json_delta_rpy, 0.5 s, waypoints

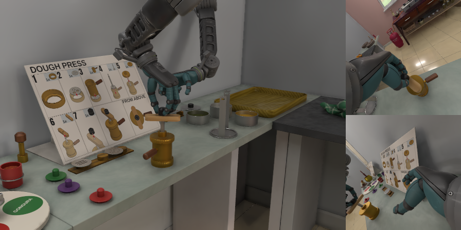R 149 -135 914, 43 80 -43, 88 -48 -1, 80, tips 15 -1 124, 23 94 125, 7 95 125, -10 40 66. L 271 153 928, 0 0 -100, 70 -71 0, 15, tips 16 -32 123, 24 -62 125, 6 -62 125, -10 -43 56. Base. Camera 530 1165 1215, -27 -92 -28, -96 28 1

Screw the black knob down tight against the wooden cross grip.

{"right": {"position": {"x": -0.3, "y": 0.1, "z": -0.1}, "thumb": {"thumb_x": -0.3, "thumb_y": -0.4, "thumb_z": -0.2}, "index": {"index_x": 0.4, "index_y": 0.9, "index_z": 0.1}, "middle": {"middle_x": 0.0, "middle_y": -0.2, "middle_z": 0.0}, "ring": {"ring_x": 0.0, "ring_y": 0.3, "ring_z": 0.0}}, "left": {"position": {"x": -0.3, "y": 0.5, "z": -2.1}, "rotation": {"roll": 0.5, "pitch": 0.3, "yaw": -47.7}, "grip": 0.01, "thumb": {"thumb_x": 0.2, "thumb_y": -20.5, "thumb_z": -7.6}, "index": {"index_x": -1.0, "index_y": 9.2, "index_z": -2.7}, "middle": {"middle_x": -0.2, "middle_y": 8.7, "middle_z": -3.3}, "ring": {"ring_x": 0.0, "ring_y": 0.0, "ring_z": -0.1}}}
